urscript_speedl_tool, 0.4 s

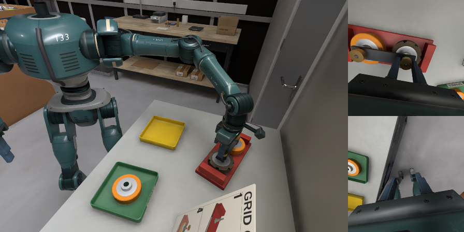R -436 377 284, -1 100 -1, -97 -1 -25, 51. L 201 491 429, -1 100 1, -66 0 -75, 30. Base. Camera 583, 3 61 79, 100 -4 0

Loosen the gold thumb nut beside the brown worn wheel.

speedl(in_tool([0.000, 0.000, 0.000, 0.00, 0.00, 0.00]), a=5) # right
rq_move(138) # right
speedl(in_tool([0.000, -0.001, 0.000, -0.01, 0.00, -2.01]), a=5) # left
rq_move(254) # left
set_base([0.000, 0.000, 0.000])
